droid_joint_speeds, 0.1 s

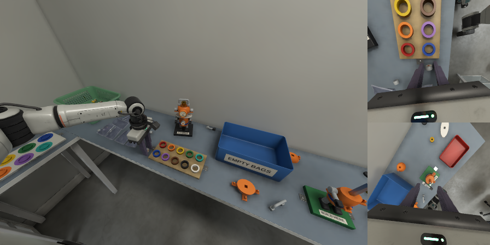R joints 133 72 -118 93 -77 103 90, 421 -450 252, 0 0 -100, -94 -34 0, 58. L joints 81 51 -94 93 -96 79 -50, 486 286 16, 0 0 -100, -100 5 0, 32. Torso joints 343. Base. Head 13 40. Camera 153 19 522, 75 17 -64, 23 -97 0

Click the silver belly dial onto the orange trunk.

[0.00, 0.00, 0.00, 0.00, 0.00, 0.00, 0.00, 0.55, 0.00, 0.00, 0.00, 0.00, 0.00, 0.00, 0.00, 0.92, 0.000, 0.000, 0.000, 0.00, 0.00, 0.00]
